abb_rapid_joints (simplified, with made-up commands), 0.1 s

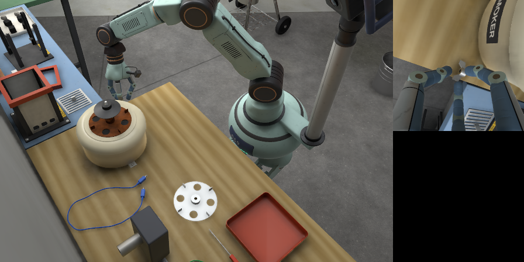R joints 48 29 87 27 67 -60, 380 -332 48, 11 29 -95, 99 -4 10, 27, tips 0 -22 147, 19 11 147, -19 11 146. Torso joints 145. Base. Camera 720 540 955, -41 -49 -77, -80 60 4
MoveAbsJ [48.4,28.8,87.4,26.7,67.2,-59.7], v10, fine, tool0;
g_MoveTo 27.0;
Set_thumb [0.0,-21.6,146.8];
Set_index [18.7,10.8,146.6];
Set_middle [-18.5,10.5,146.4];
Set_torso [145.3];
Set_base [0.0,0.0,0.0];

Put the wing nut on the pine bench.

MoveAbsJ [47.4,30.5,84.5,26.8,67.7,-58.4], v150, fine, tool0;
g_MoveTo 26.9;
Set_thumb [0.0,-21.8,146.5];
Set_index [18.6,10.3,146.6];
Set_middle [-18.7,10.5,146.3];
Set_base [0.1,0.2,0.0];
